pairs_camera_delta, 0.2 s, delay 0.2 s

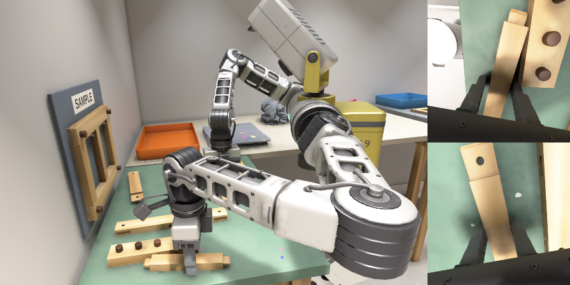R 29 131 846, 4 95 32, 99 -9 13, 37. L -43 240 533, 5 95 32, 2 -32 95, 41. Base. Camera 408, -5 -95 -32

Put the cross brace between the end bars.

R: position x=+0 y=-4 z=-1 rotation rx=+0.0 ry=+0.1 rz=+0.0 grip=+15 | L: position x=+0 y=-5 z=-2 grip=-40 | base forward=+0 left=+0 turn_left=+0.0
